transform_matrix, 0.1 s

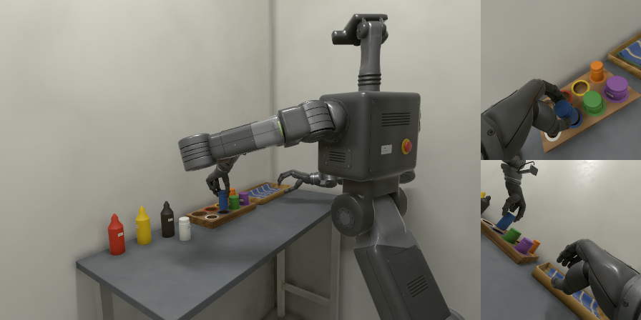R 493 -85 92, 55 54 -64, 45 45 77, 31, tips 15 24 124, 21 70 125, 4 70 125, -12 71 122, -28 73 109. L 499 248 113, 4 -20 -98, -97 -25 1, 33, tips 15 -20 125, 24 -69 126, 6 -69 125, -10 -43 56, -22 -41 51. Base. Camera -572 827 448, 84 -53 -16, -54 -84 -3
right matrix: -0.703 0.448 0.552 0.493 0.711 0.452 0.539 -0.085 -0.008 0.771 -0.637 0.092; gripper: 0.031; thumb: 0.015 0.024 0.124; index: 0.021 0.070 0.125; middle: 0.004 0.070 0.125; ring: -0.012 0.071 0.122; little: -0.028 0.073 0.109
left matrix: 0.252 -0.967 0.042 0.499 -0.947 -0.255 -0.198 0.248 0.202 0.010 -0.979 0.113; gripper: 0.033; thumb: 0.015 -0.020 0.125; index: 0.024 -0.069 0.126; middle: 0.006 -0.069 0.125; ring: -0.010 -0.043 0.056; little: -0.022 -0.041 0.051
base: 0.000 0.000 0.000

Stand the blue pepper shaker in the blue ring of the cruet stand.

right matrix: -0.703 0.447 0.552 0.493 0.711 0.453 0.538 -0.085 -0.009 0.771 -0.637 0.092; thumb: 0.015 0.023 0.124; middle: 0.004 0.071 0.125
left matrix: 0.252 -0.967 0.041 0.501 -0.942 -0.255 -0.216 0.249 0.220 0.016 -0.975 0.110; gripper: 0.019; thumb: 0.017 -0.033 0.122; index: 0.023 -0.062 0.124; middle: 0.006 -0.064 0.123; little: -0.021 -0.041 0.051
